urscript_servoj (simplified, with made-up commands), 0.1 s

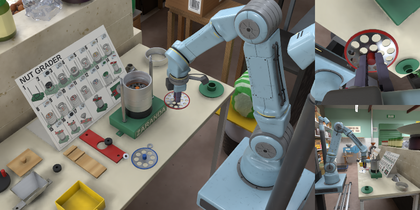R joints -10 12 -8 129 -9 46 -66, 417 17 138, 1 0 -100, 81 -58 1, 13. Torso joints 503. Base. Camera -159 844 1091, 45 -55 -70, -78 -63 0
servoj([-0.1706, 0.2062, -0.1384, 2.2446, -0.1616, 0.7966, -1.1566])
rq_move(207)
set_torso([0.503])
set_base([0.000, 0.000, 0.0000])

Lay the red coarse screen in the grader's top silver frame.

servoj([-0.1913, 0.1492, -0.1287, 2.1334, -0.2384, 0.9984, -1.1702])
rq_move(255)
